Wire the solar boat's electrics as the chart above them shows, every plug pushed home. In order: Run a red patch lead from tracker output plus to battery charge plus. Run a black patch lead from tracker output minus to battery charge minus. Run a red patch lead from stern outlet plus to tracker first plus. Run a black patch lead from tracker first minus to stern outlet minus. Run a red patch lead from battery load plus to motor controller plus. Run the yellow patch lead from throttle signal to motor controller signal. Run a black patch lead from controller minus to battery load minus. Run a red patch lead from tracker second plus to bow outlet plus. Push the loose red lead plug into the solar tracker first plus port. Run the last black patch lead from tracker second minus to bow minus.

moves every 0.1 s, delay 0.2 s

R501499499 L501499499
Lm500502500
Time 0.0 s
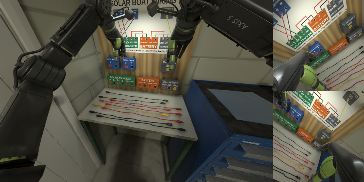C533 R535529349500600500522500598096t515488623i521606624m504606625r487607622l472604602e582517281 L477529380501600500477500403097t515512623i521394624m504394625r487393622l472396602e428528315 E513533

Li498500500m500519499r500511501l500502501
R500499498 L500499498i496500500m500544485r500542494l502524507
Li495500500m502556462r502564467l506554496
Lm502542456r503552448l507562468
Li498500500m502519468r502525453l504539454
Ll502512462
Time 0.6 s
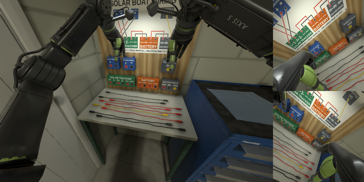C533 R535529348500600500522500598096t515488623i521606624m504606625r487607622l472604602e582517281 L477529380501600500477500403077t515512623i517395624m505447601r488449604l476436606e428528315 E513533

Lm500501493
Lm500500495r500499497
Rm500498500 Lr500500498l500500498
Ri498500500m500481499r500489501l500498501 Lr500499499
Ri496500500m500456485r500458494l502476507
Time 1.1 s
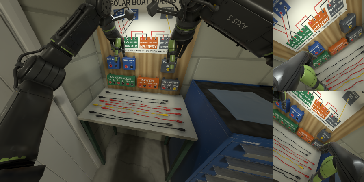C533 R535529348500600500522500598096t515488623i521606624m504606625r487607622l472604602e582517281 L477529380501600500477500403072t515512623i516395624m506456575r490460567l479461561e428528315 E513533

Ri495500500m502444462r502436467l506446496
Rm502458456r503448447l507438468
Ri498500500m502481468r502475456l504461454
Rl502488462
Rm500498493
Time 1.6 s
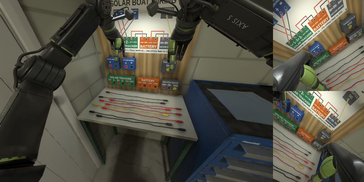C533 R535529348500600500522500598072t515488623i516604624m506546586r490540581l478542588e582517281 L477529380501600500477500403072t515512623i516395624m506456574r490460566l478461560e428528315 E513533

Rm500500495r500501495l501500494
R500499499r500500498l500500498
R498500499501500502500r500500498
R495500500502501505500r500500498
R492501502502501508500r500500498e503500499
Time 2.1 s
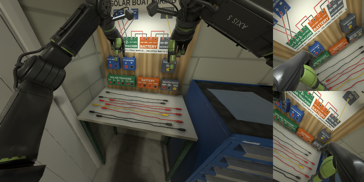C533 R535529349500600500522500598072t515488623i516605624m506544574r490540568l479539560e582517281 L477529380501600500477500403072t515512623i516395624m506456574r490460566l478461560e428528315 E513533

R488502502502502510500e503499498
R485502502503503514500r500501499e505500498
R481502502503503518500e507502498
R478502501502504521500e508502497
R475502500500505524500e508502497
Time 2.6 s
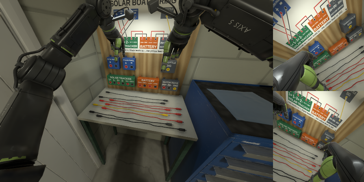C533 R528530351480598505526500597072t515488623i516605624m506544574r490540566l478539560e584518281 L477529380501600500477500403072t515512623i516395624m506456574r490460566l478461560e428528315 E513533

R473500498498506527500e508502497
R472498496496507530500e510503496
R472497495494508534500e512504495
R473494494491509537500e513505495
R476492492487510539500e513505495
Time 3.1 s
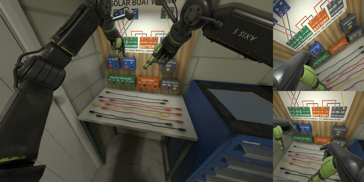C533 R511530350436576507532518593072t515488623i516605624m506544574r490540566l478539560e589518279 L477529380501600500477500403072t515512623i516395624m506456574r490460566l478461560e428528315 E513533

R479490491483511541500e513504494
R483487492480512543500e513504493
R489485493476512544500e513505493
R496485495473512545500e513505493
R503486499470512546500e514506493
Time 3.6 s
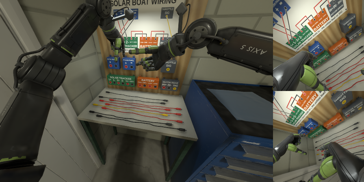C533 R497523347402512512517566573072t515488623i516605624m506544574r490540566l478539560e596520275 L477529380501600500477500403072t515512623i516395624m506456574r490460566l478461560e428528315 E513533

R510488501468512546500
R516491504467512546500
R522494507466512547500
R528498509466511546500
R532503509467511546500
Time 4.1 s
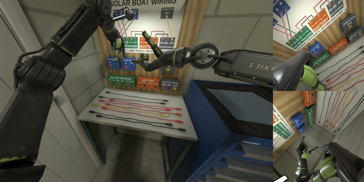C533 R502515350428449547457586526072t515488623i516605624m506544574r490540566l478539560e603523270 L477530380501600500477500403072t515512623i516395624m506456574r490460566l478461560e427528315 E513533

R536508510468511545500e511507492
R538512509471511544500e511506491
R538515507474511543500e510506492
R538519506476511541500e509506493
R538521504478511538500e508505493
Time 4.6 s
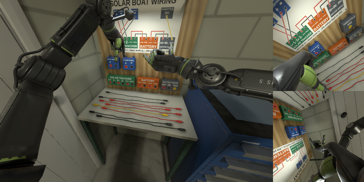C533 R524519357489455589404529503072t515488623i516605624m506544574r490540566l478539560e609526265 L477529380501600500477500403072t515512623i516395624m506456574r490460566l478461560e427528315 E513533

R536523502481511535500e507504493
R533522500485511532500e506504494
R530521498487511529500e505504495
R526519496489510525500e505503495
R522517496492509521500e504502496
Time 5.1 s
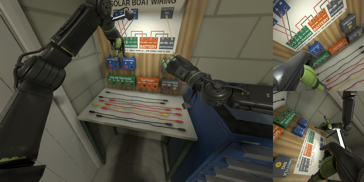C533 R545533360526497596409466524072t515488623i516605624m506544574r490540566l478539560e614528261 L477529380501600500477500403072t515512623i516395624m506456574r490460566l478461560e427528315 E513533

R518514496494508517500e502502498
R514511496495506513500e502501498
R510507496497504509500e501500498
R506504497498503505500
hold
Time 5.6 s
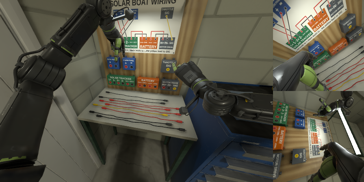C533 R556542358536520591429442541072t515488623i516605624m506544574r490540566l478539560e616530259 L477529380501600500477500403072t515512623i516395624m506456574r490460566l478461560e427528315 E513533

hold
hold
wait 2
R499497499
R499497498
hold
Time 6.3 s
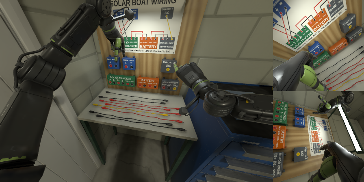C533 R557543357538523590432441543072t515488623i516605624m506544574r490540566l478539560e616530258 L477529380501600500477500403072t515512623i516395624m506456574r490460566l478461560e427528315 E513533

hold
hold
L508503489t500490501i500510501
L516508478t500488501i500511501
L523512468t500487501i500513501
L528514462t500490497i499513490
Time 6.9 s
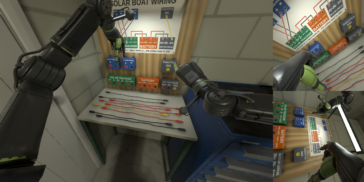C533 R557543357538523590432441543072t515488623i516605624m506544574r490540566l478539560e616529258 L478530378501600500477500403069t515510624i516397625m506456574r490460566l478461560e427528315 E513533

L530516460t500489491i500514486
L530516461t501487483i501512483e503503502
L524513469t500490485i501510490e502497499
L515507478500500500500t500489490i501510496e502493498
L507503488t500489496i501511499e500495498
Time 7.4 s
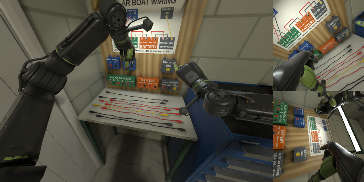C533 R557543357537523590432441543072t515488623i516605624m506544574r490540566l478539560e616529258 L493539359501600501478501403036t516489616i516421612m506456574r490460566l478461560e426532316 E513533

Lt502489499i501505500
Lt502492500i501505500
Lt500500499i501504498m500500499r500500499l501500499
Lt499503500i500502500m501500500r500501500l501500500
Lt500501500m500500501
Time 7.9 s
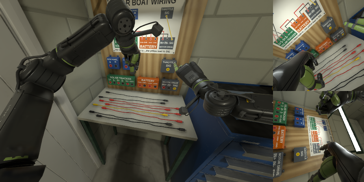C533 R557543357538523590432441543072t515488623i516605624m506544574r490540566l478539560e616529258 L497541353501600500478501403015t517473606i517433608m506456574r490460566l478461560e426530316 E513533

Lt501498500m500500501
L499498498t501496500
Lt500493498i501508497m500500498r500499498l500500498
Lt500498500i500501500m500500499r500499500l500500499
Lt500495498i501505498m500500499r500499499l500500499
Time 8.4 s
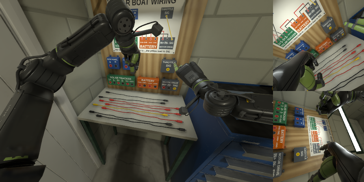C533 R557543357537523590432441543072t515488623i516605624m506544574r490540566l478539560e616529258 L497541353501600500478500403013t518473606i518435608m506457574r490460566l479461560e426530316 E513533

Lt500502501i499496502m500500501r500500501l500500501
B502497504
B508487517
Li500499500 B516474535
B523463550
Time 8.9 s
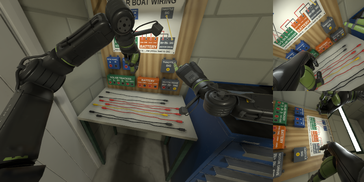C533 R557542357538522590432441543072t515488623i516605624m506544574r490540566l478539560e617529258 L497541353501600500478501403009t517470606i518436608m506457574r490460566l478461559e426530316 E513533

B528456559
R503500501 B529454562
B527458557
B522465547
B515476533
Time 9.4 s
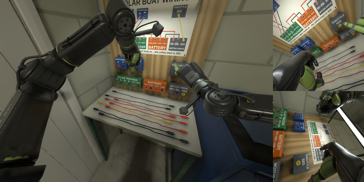C533 R557543357538523590432441543072t515488623i516605624m506544574r490540566l478539560e615530258 L497541353500600500477500403011t517471606i518435608m506457574r490460566l478461560e425530316 E513533

B507490515
hold
hold
hold
hold
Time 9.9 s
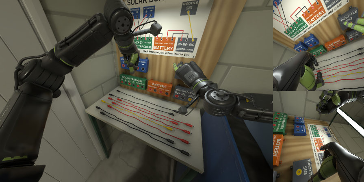C533 R556542357537523590432441543072t515488623i516605624m506544574r490540566l478539560e615529258 L496541352501600500478500403011t517471606i518435608m506457574r490460566l478461560e424530315 E513533

hold
hold
hold
hold
R499497499 L499497499
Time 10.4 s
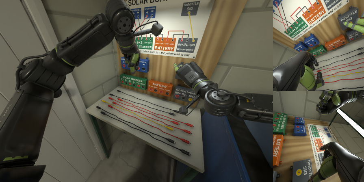C533 R557543357537523590432441543072t515488623i516605624m506544574r490540566l478539560e616529258 L497541353501600500478500403011t517471606i518435608m506457574r490460566l478461560e426530316 E513533

R500493499e500494501 L500493499e501494500
R500486499e500486501 L500486499e500487500
R500479499e500480500 L500479499e500480500
R499474499e500478500 L499474499e501477500
R499472499e500477500 L499473499e502476500
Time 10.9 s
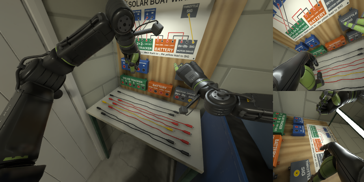C533 R557542357538523590432441543072t515488623i516605624m506544574r490540566l478539560e616529258 L497541353501600500478500403011t517471606i518435608m506457574r490460566l478461560e426530316 E513533

R499475499e500477500 L499475499e501478500
R500477499e500478500 L500477499e501478500
R500478499e500479500 L500477499e501478500
R499478499e500479500 L499478499e500479500
R499479499e500480501 L499479498e500480500
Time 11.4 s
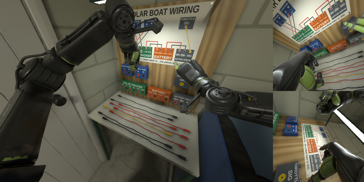C533 R557541357538523590432441543072t515488623i516605624m506544574r490540566l478539560e616529258 L497539353501600500478500403011t517471606i518435608m506457574r490460566l478461560e427529315 E513533

R499479499e500480501 L499479498e500480500
R499481499e500481501 L499480499e500481501
R499485498e500483502 L500485499e499484501
Re500491502 L500493499e499491501
R500498499
